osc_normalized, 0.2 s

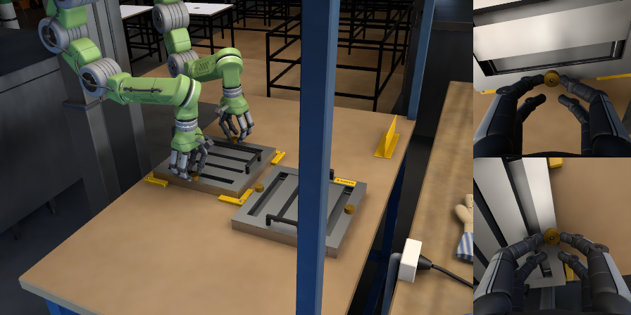R 393 -216 50, -7 2 -100, -15 -99 -1, 23, tips 18 -20 146, 18 19 146, -18 17 146, -18 -17 147. L 412 47 51, 1 7 -100, -99 16 0, 21, tips 19 18 147, 18 -20 147, -18 -18 146, -18 18 146. Base. Camera 1050 -1099 709, -43 76 -49, 88 46 -5

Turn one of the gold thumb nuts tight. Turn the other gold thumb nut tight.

[0.001, 0.004, -0.003, 0.000, 0.002, -0.109, 0.68, 0.000, 0.024, -0.002, 0.000, 0.008, 0.003, 0.000, -0.002, -0.006, 0.000, 0.004, -0.006, 0.007, -0.004, -0.002, 0.000, 0.000, -0.106, 0.87, 0.000, 0.000, -0.001, 0.000, 0.002, -0.004, 0.000, 0.000, 0.000, 0.000, 0.000, 0.000, 0.000, 0.000, 0.000]
